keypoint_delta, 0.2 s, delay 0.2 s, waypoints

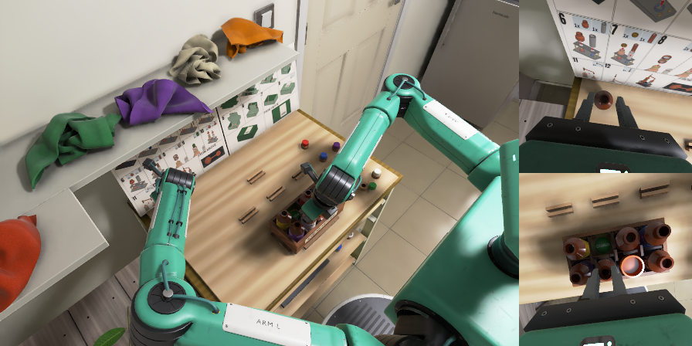R 127 841 503, -17 97 20, 73 -1 68, 22. L -307 835 579, -39 82 42, 73 0 68, 41. Base. Camera 953, -2 79 62, 100 3 0

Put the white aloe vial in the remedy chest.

R500500500507500505493501493 L500516500499501500499500500 B500500500
